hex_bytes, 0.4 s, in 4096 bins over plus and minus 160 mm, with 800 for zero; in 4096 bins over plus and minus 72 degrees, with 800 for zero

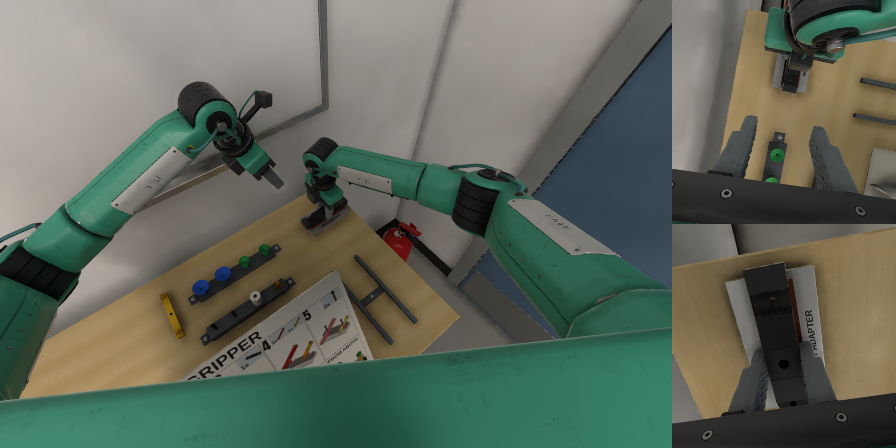R -32 705 538, 0 100 0, 63 0 -78, 28. L -143 489 470, 29 93 23, 63 -1 -78, 48. Base. Camera 742, 0 82 57, 100 0 0

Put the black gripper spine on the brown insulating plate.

8037FA7DD8027F8800A368007FB803800800800914800800800
